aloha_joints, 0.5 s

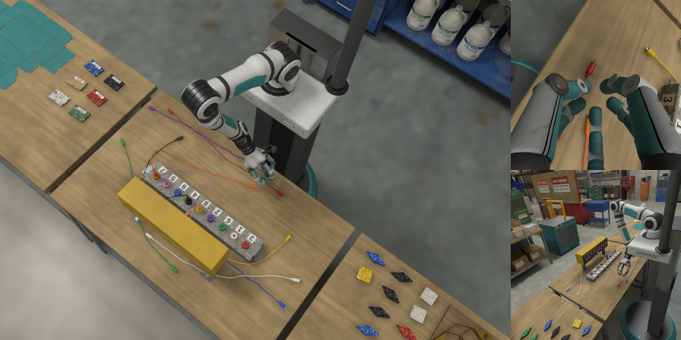R joints 13 70 138 -72 -46 69, 254 133 91, 3 69 -72, 94 -27 -22, 28, tips 0 -22 147, 21 -7 147, 13 18 147, -13 17 146, -21 -7 147. Torso joints 935. Base. Camera 1022 525 1965, -37 -22 -90, -61 79 6
[0.223, 1.217, 2.412, -1.250, -0.805, 1.196, 0.18, 0.000, -0.022, 0.147, 0.021, -0.007, 0.147, 0.013, 0.018, 0.147, -0.013, 0.017, 0.146, -0.021, -0.007, 0.147, 0.935, 0.000, 0.000, 0.000]

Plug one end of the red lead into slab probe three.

[0.093, 1.354, 2.339, -1.101, -0.893, 1.143, 0.18, 0.000, -0.022, 0.147, 0.021, -0.007, 0.147, 0.013, 0.019, 0.147, -0.013, 0.017, 0.146, -0.021, -0.007, 0.146, 0.935, 0.000, 0.000, 0.000]
